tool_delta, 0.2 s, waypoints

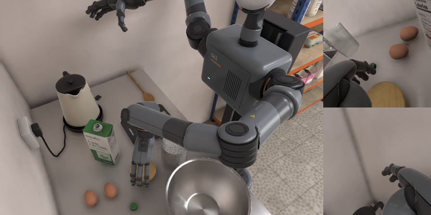R -203 396 773, -48 64 -60, -81 -5 59, 96, tips 16 -37 106, 32 130 106, 6 131 108, -21 131 104. L -86 787 430, 0 100 -1, 13 1 99, 96, tips 17 23 117, 30 -116 117, 6 -117 118, -19 -117 115. Camera 830, -1 73 68, 100 1 0

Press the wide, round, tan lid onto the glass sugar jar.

R500500500t500500500i500499500m500500500r500500500 L500498515500501500500t500500500i500500500m500501500r500499500
